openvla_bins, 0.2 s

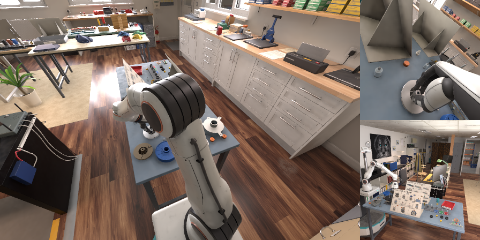R -183 58 874, 0 71 71, 60 -56 56, 10, tips 21 50 176, 34 81 178, 9 81 178, -14 60 80, -31 60 73. Base. Head -22 45. Camera 689, 0 -71 -71

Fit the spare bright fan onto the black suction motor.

128 116 116 128 128 128 0 128 128 128 128 128 128 128 128 128 127 129 127 128 128 128 128 128 128 128 128
